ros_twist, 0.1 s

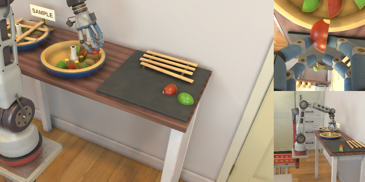R 714 -107 126, -6 -46 -89, 99 6 -10, 23, tips 18 -19 146, 18 20 146, -18 13 144, -18 -13 145. Base. Camera -177 -669 683, 75 30 -60, 42 -91 7

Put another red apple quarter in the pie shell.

twist: {linear: {x: 0.040, y: 0.232, z: 0.021}, angular: {x: 0.07, y: 0.03, z: -0.64}}
gripper: {position: 0.008}
thumb: {thumb_x: 0.000, thumb_y: 0.000, thumb_z: 0.000}
index: {index_x: 0.000, index_y: 0.000, index_z: 0.000}
middle: {middle_x: 0.000, middle_y: 0.000, middle_z: 0.000}
ring: {ring_x: 0.000, ring_y: 0.000, ring_z: 0.000}
cmd_vel: {linear: {x: 0.000, y: 0.000}, angular: {z: 0.00}}
